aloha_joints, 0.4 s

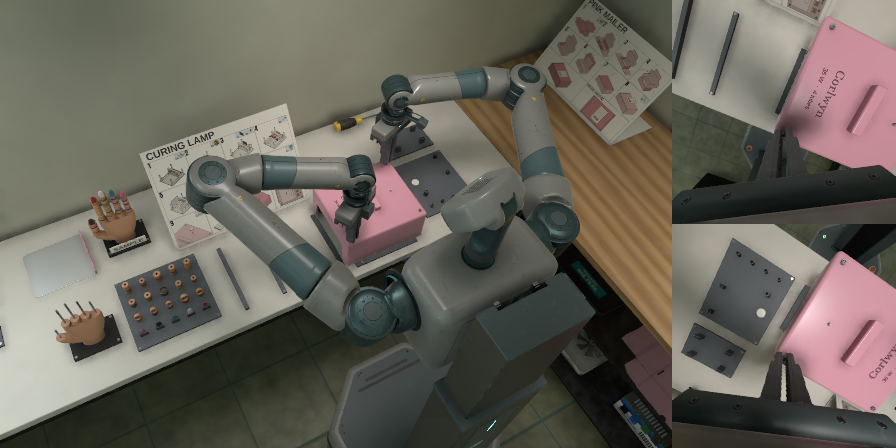R joints 96 33 -90 108 -85 91 -127, 570 -129 134, 0 0 -100, -38 93 0, 7. L joints 106 28 -99 138 -81 79 139, 381 88 129, -1 0 -100, 52 -85 0, 7. Torso joints 630. Base. Camera -354 589 1464, 49 -30 -82, -47 -88 4
[1.849, 0.495, -1.719, 2.410, -1.414, 1.377, 2.428, 0.06, 1.674, 0.572, -1.574, 1.878, -1.476, 1.597, -2.221, 0.06, 0.630, 0.000, 0.000, 0.000]

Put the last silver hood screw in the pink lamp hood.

[1.850, 0.495, -1.719, 2.409, -1.412, 1.379, 2.427, 0.00, 1.667, 0.573, -1.576, 1.872, -1.478, 1.594, -2.227, 0.00, 0.629, 0.000, 0.000, 0.000]
